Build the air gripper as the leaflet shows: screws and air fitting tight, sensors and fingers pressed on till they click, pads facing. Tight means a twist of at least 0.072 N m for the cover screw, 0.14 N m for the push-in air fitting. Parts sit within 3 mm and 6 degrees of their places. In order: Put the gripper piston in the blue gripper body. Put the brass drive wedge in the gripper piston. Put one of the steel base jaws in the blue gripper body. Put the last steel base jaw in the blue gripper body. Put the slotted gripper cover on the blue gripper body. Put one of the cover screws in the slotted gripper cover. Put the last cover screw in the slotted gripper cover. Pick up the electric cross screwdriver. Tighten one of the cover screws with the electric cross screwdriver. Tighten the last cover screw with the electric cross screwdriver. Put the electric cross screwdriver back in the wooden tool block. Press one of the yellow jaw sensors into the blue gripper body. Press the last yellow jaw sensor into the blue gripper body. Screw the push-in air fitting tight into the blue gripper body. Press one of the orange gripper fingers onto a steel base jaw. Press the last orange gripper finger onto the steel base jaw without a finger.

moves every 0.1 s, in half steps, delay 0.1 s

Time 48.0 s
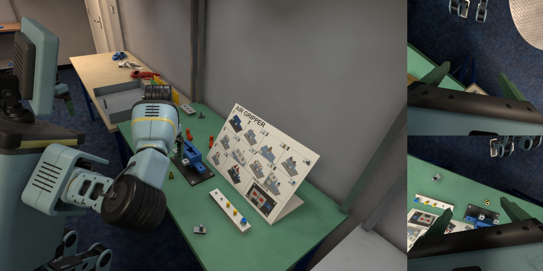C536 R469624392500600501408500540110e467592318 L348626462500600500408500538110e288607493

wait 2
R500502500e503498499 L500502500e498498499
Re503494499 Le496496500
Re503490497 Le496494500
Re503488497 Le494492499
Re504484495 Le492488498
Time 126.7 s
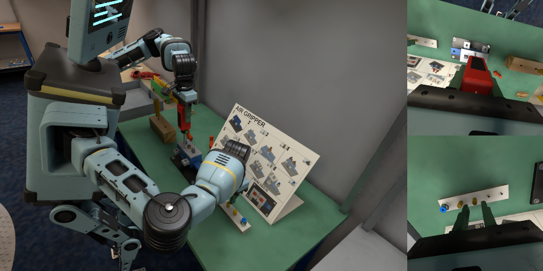C536 R527663380500600500445500584028e483605316 L484617439500600500446500584042e449562508

hold
L500510500
hold
hold
L501510498
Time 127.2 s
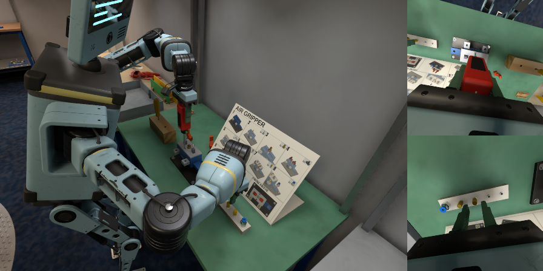C536 R527663380500600500445500584028e483605316 L484617439500600500446500584042e449562508

hold
hold
hold
L500512500
hold
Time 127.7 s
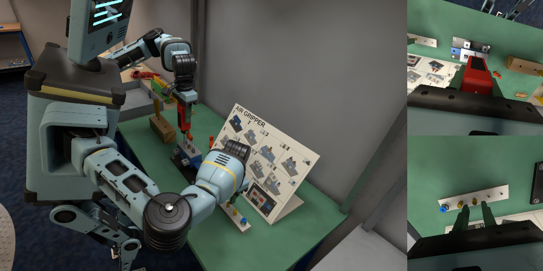C536 R527663380500600500445500584028e483605316 L484617439500600500444500583042e449562508

hold
hold
L500504500
L500498500500504500500
L500492500500500500500
L500488500500498500500
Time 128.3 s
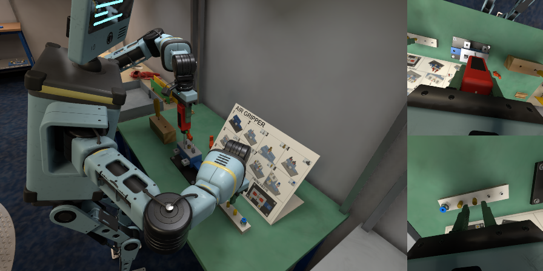C536 R527664380500600500445500584028e483605316 L484617439500600500444500583042e449562508

L500480500
L502470501
L514466508
L531462519499502502500
L542478528499504502500
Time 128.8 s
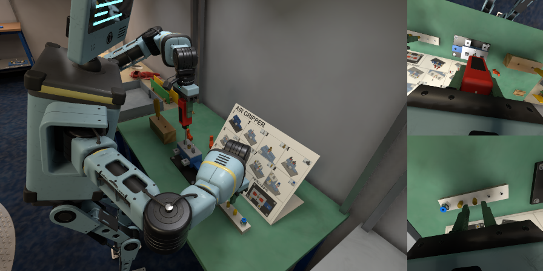C536 R527663379500600500445500584028e483605316 L486610440500600500444500583042e448560507

L544504529500504500500
L528520520500502500500
L512522508500502500500e502510505
L502512501
hold
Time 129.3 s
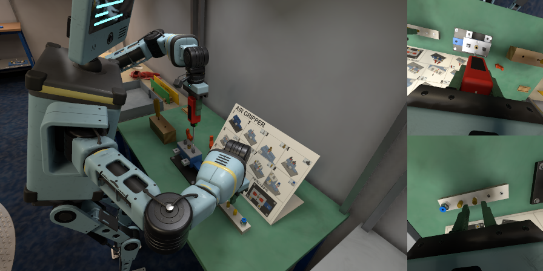C536 R527664380499600500445500584028e483605316 L493613445499600499446500584042e449563508

hold
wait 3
L500506500
L499512502
L499514502
L500512500
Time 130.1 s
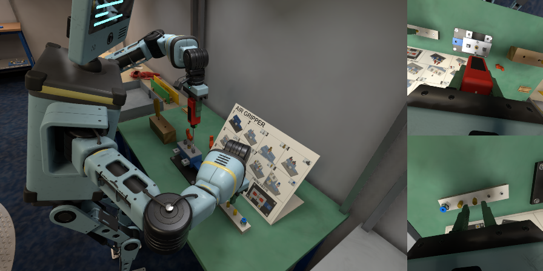C536 R527663379500600500445500584028e483605316 L493614445499600499446500584042e449563508

L500510500
L500508500
L500512500
L500516500
hold
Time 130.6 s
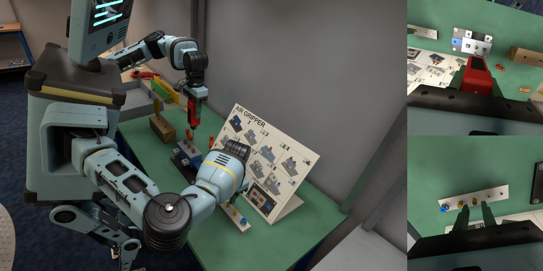C536 R527663380500600500445500584028e483605316 L493616446500600500446500584042e450564509

hold
hold
hold
hold
hold
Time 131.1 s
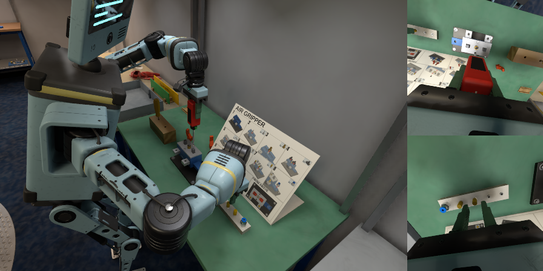C536 R527664380500600500445500584028e483605316 L493616446500600499446500584042e450564509

hold
hold
hold
hold
L501514498
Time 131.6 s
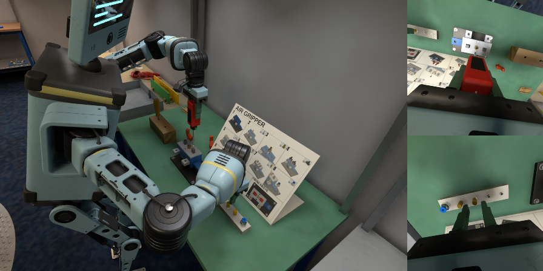C536 R527663380500600500445500584028e483605316 L493616446500600499446500584042e450564509

hold
L500514500
L500514500
hold
hold
